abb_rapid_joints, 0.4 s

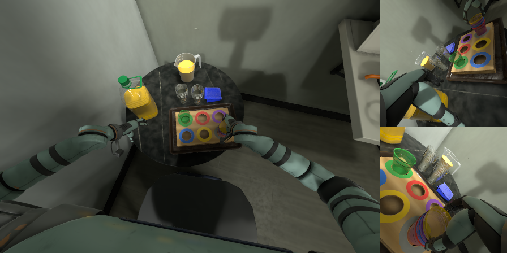R joints 37 38 -51 109 27 -76 75, 479 -108 533, 0 0 -100, 97 26 0, 66, tips 13 1 104, 18 79 105, 3 80 105. L joints -6 67 -11 131 47 -48 34, 378 301 602, 0 0 -100, -90 44 0, 81, tips 13 10 103, 18 -89 104, 3 -89 105. Torso joints 94. Base. Head 9 50. Camera 238 12 1157, 33 9 -94, 14 -99 -5
T_ROB_R: MoveAbsJ [36.7,38.2,-51.0,108.6,27.0,-75.5,75.3], vmax, fine, tool0;
T_ROB_R: g_MoveTo 65.7;
T_ROB_R: Set_thumb [12.8,0.9,104.4];
T_ROB_R: Set_index [17.7,78.8,105.5];
T_ROB_R: Set_middle [3.2,79.7,105.5];
T_ROB_L: MoveAbsJ [-6.4,66.8,-11.4,130.6,47.5,-47.9,34.2], vmax, fine, tool0;
T_ROB_L: g_MoveTo 80.6;
T_ROB_L: Set_thumb [12.7,10.3,103.3];
T_ROB_L: Set_index [17.8,-89.0,104.3];
T_ROB_L: Set_middle [3.4,-89.5,105.3];
Set_torso [94.3];
Set_base [0.0,0.0,0.0];
Set_head [8.6,50.1];

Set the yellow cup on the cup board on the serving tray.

T_ROB_R: MoveAbsJ [36.9,38.8,-49.7,111.7,29.5,-79.0,75.6], vmax, fine, tool0;
T_ROB_R: g_MoveTo 46.2;
T_ROB_R: Set_thumb [13.6,13.6,104.8];
T_ROB_R: Set_index [17.8,69.6,105.7];
T_ROB_R: Set_middle [3.2,73.2,105.4];
Set_base [0.0,0.1,0.0];
